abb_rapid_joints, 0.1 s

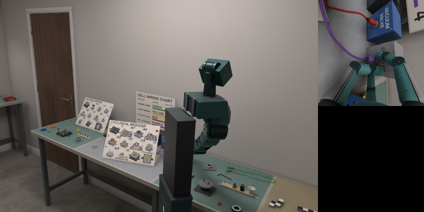R joints -82 44 41 41 -61 26, 108 690 910, 7 83 -56, 88 22 43, 25, tips 0 22 125, 19 11 154, -16 9 154. Torso joints 715. Base. Camera -499 -1085 1805, 24 93 -28, 97 -24 3
MoveAbsJ [-81.9,43.9,41.0,40.6,-61.4,26.0], vmax, fine, tool0;
g_MoveTo 25.0;
Set_thumb [0.0,22.1,124.6];
Set_index [18.7,10.8,154.3];
Set_middle [-16.2,9.3,154.2];
Set_torso [714.8];
Set_base [0.0,0.0,0.0];

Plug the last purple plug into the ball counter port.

MoveAbsJ [-82.0,43.7,41.5,40.4,-61.5,26.3], vmax, fine, tool0;
g_MoveTo 29.8;
Set_thumb [0.0,21.6,124.5];
Set_index [19.7,11.8,154.3];
Set_middle [-18.2,10.3,154.2];
